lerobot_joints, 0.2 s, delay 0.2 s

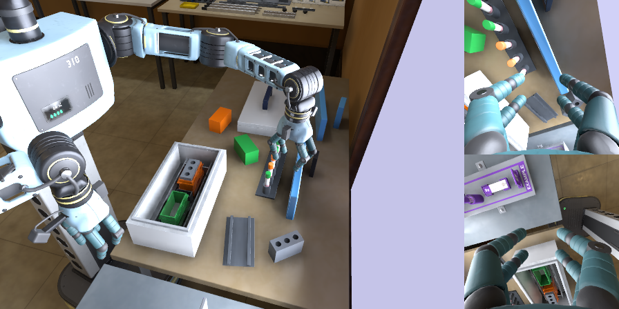R joints 84 64 -82 132 90 -94 -109, 361 -201 189, 0 0 -100, -100 6 0, 41, tips 19 -29 131, 19 29 131, -19 29 131, -19 -29 131. L joints 83 29 -78 56 -100 94 13, 610 234 170, 0 0 -100, 97 -24 0, 48, tips 19 32 130, 19 -32 131, -19 -32 131, -19 32 131. Torso joints 711. Base. Camera 766 -388 735, -35 66 -66, 88 47 0
{"right_j1.pos": 84.1, "right_j2.pos": 64.1, "right_j3.pos": -81.5, "right_j4.pos": 131.5, "right_j5.pos": 90.2, "right_j6.pos": -93.9, "right_j7.pos": -109.3, "right_grip.pos": 37, "right_thumb_x.pos": 18.6, "right_thumb_y.pos": -28.6, "right_thumb_z.pos": 131.3, "right_index_x.pos": 18.6, "right_index_y.pos": 29.1, "right_index_z.pos": 131.1, "right_middle_x.pos": -18.6, "right_middle_y.pos": 29.1, "right_middle_z.pos": 131.4, "right_ring_x.pos": -18.6, "right_ring_y.pos": -28.8, "right_ring_z.pos": 130.8, "left_j1.pos": 83.1, "left_j2.pos": 28.7, "left_j3.pos": -77.7, "left_j4.pos": 56.0, "left_j5.pos": -100.0, "left_j6.pos": 94.0, "left_j7.pos": 12.6, "left_grip.pos": 43, "left_thumb_x.pos": 18.6, "left_thumb_y.pos": 32.2, "left_thumb_z.pos": 130.4, "left_index_x.pos": 18.6, "left_index_y.pos": -31.6, "left_index_z.pos": 130.9, "left_middle_x.pos": -18.6, "left_middle_y.pos": -31.9, "left_middle_z.pos": 131.0, "left_ring_x.pos": -18.6, "left_ring_y.pos": 32.0, "left_ring_z.pos": 130.6, "t1.pos": 711.2, "forward.pos": 0.0, "left.pos": 0.0, "turn_left.pos": 0.0}

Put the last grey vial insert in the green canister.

{"right_j1.pos": 84.1, "right_j2.pos": 64.2, "right_j3.pos": -81.5, "right_j4.pos": 131.6, "right_j5.pos": 90.2, "right_j6.pos": -93.9, "right_j7.pos": -109.4, "right_grip.pos": 37, "right_thumb_x.pos": 18.6, "right_thumb_y.pos": -28.5, "right_thumb_z.pos": 131.3, "right_index_x.pos": 18.6, "right_index_y.pos": 29.1, "right_index_z.pos": 131.2, "right_middle_x.pos": -18.6, "right_middle_y.pos": 29.0, "right_middle_z.pos": 131.4, "right_ring_x.pos": -18.6, "right_ring_y.pos": -28.7, "right_ring_z.pos": 130.9, "left_j1.pos": 83.2, "left_j2.pos": 28.8, "left_j3.pos": -77.7, "left_j4.pos": 56.2, "left_j5.pos": -100.0, "left_j6.pos": 94.0, "left_j7.pos": 12.7, "left_grip.pos": 43, "left_thumb_x.pos": 18.6, "left_thumb_y.pos": 31.6, "left_thumb_z.pos": 130.5, "left_index_x.pos": 18.6, "left_index_y.pos": -31.8, "left_index_z.pos": 130.9, "left_middle_x.pos": -18.6, "left_middle_y.pos": -32.8, "left_middle_z.pos": 131.0, "left_ring_x.pos": -18.6, "left_ring_y.pos": 32.8, "left_ring_z.pos": 130.6, "t1.pos": 711.2, "forward.pos": 8.6, "left.pos": 57.7, "turn_left.pos": -13.3}
